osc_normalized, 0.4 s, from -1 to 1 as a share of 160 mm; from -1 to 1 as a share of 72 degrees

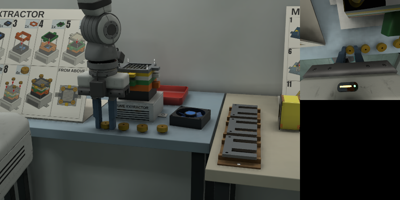R 312 -240 814, 0 0 -100, -20 -98 0, 23. Base. Camera -553 -398 1141, 95 6 -30, 6 -100 -1

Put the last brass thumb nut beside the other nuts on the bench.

[0.001, 0.000, -0.004, 0.000, 0.000, 0.000, 0.34, 0.000, 0.000, 0.000]
